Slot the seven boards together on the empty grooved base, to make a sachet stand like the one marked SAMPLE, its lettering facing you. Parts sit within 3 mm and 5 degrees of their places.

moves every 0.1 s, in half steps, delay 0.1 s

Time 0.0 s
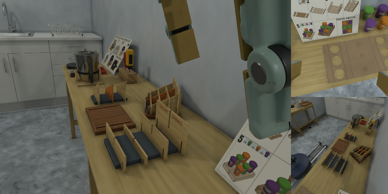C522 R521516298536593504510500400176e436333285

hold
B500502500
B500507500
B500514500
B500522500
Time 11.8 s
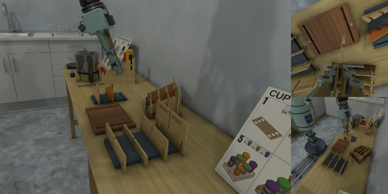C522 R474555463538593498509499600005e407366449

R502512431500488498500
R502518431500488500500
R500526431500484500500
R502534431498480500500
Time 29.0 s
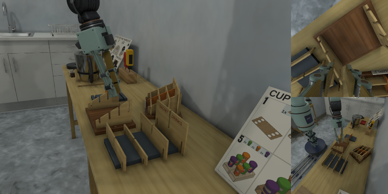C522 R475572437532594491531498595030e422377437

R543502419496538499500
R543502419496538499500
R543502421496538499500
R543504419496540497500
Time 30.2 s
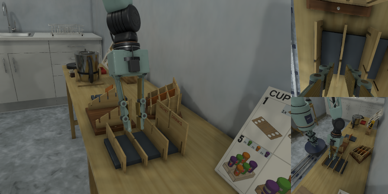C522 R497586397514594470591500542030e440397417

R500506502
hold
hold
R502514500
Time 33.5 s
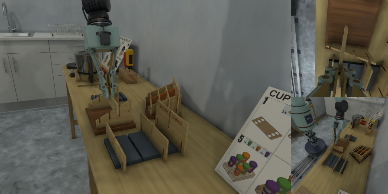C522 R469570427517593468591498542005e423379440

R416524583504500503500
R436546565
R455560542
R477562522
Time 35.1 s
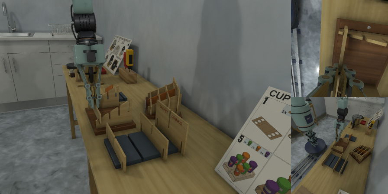C522 R452591444514594468591500542005e424394463

R502530500
R502522500
R500516500
R498508500
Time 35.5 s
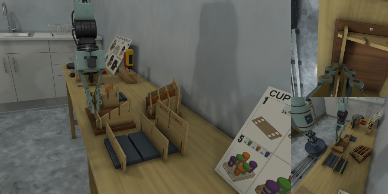C522 R452596444514594468591500542005e426400464

hold
hold
R500500500500500500500
hold
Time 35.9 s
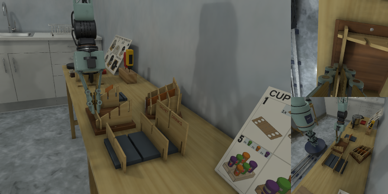C522 R452597444515594468591500542005e426400464

hold
hold
hold
hold
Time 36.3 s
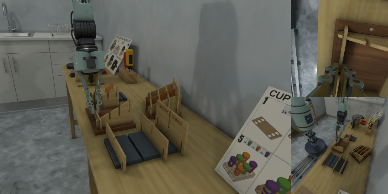C522 R452597444515594469591499542005e426400464

hold
hold
R500500500500500500514
R500500500500500500510
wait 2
R500500500500500500513
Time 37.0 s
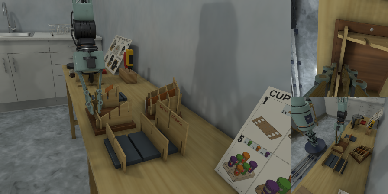C522 R452597444515594469591499542017e426400464

R500486500
R500466500
R504440493500500502500
R510422482
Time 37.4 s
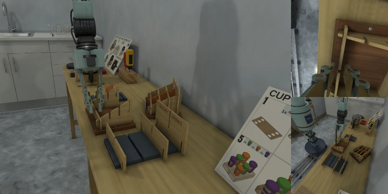C522 R452593444516594469591499542030e425397464

R524428454
R538446422
R553474400
R557490391
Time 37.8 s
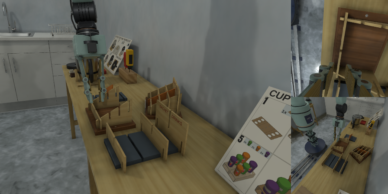C522 R455580438515594469590499543030e422384452

R557498391500502500500
R559500391
R558500393
R556500395
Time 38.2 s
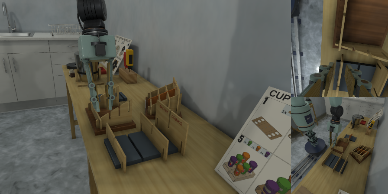C522 R469578413514594470591500542030e429384431

R552506406498500498500
R543518421
R531528449
R515534476
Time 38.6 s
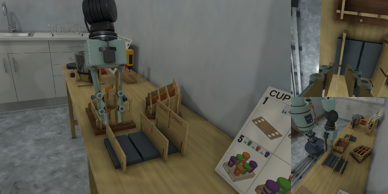C522 R479580393513595470591500542030e434387414

R505524495
R502512502498498498500
R502502502
hold
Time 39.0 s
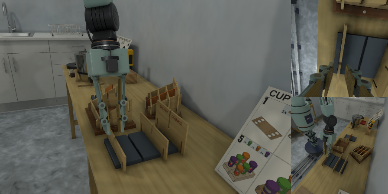C522 R481585390514594470591500542030e437392412

hold
R500510500
R500524500
R500538500
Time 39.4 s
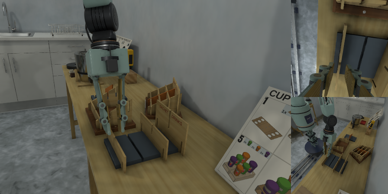C522 R481585390514594470591500542030e437392412

R500546500
R500544500
R500534500
R500518502
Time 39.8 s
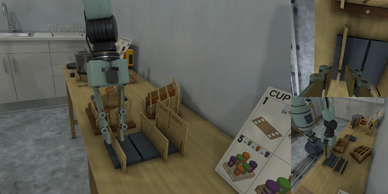C522 R481594390514594470591500542030e442400413

hold
hold
R500498500500500500470
hold
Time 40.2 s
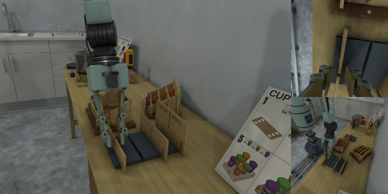C522 R481597390514594470591500542030e443402413

hold
hold
hold
hold
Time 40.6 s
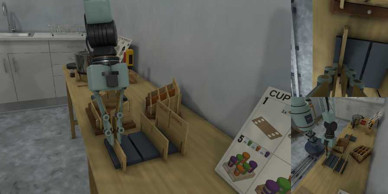C522 R481596390514594470591500542007e443402413

hold
hold
R500478500
R500452500
R497424505
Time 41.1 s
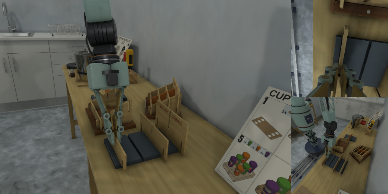C522 R481594390514594469591500542005e442401413

R493412517
R482414547
R472428580
R463458603
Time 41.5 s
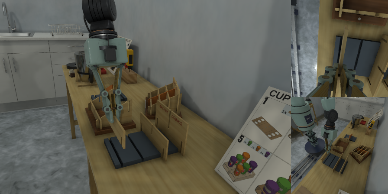C522 R479576397515594471591498542005e433385415

R459482614
R458498618
R457500620
R458500618
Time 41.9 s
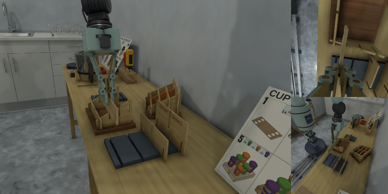C522 R471572421515594469591499542005e425380434

R460502616
R463504601
R469508583
R481518553504500501500
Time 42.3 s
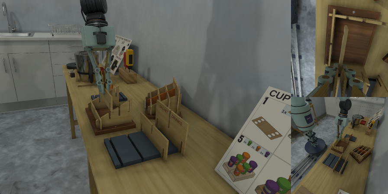C522 R463572443515594468591500542005e418380453

R491526527
R496520507
R500508502
hold
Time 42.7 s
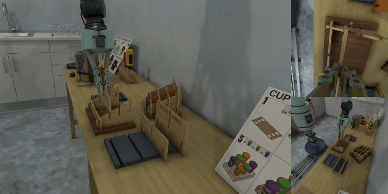C522 R461576448515594469591500542005e418383459

R500500500
hold
R500508500
R502520500
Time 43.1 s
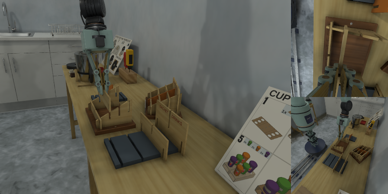C522 R461576449515594470591499542005e418383459

R502526498
R500524500
R500528500
R500534500
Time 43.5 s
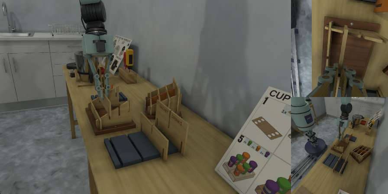C522 R461581448514594470591500542005e420387460

R500538500
R500536500
R500534500
R500532500
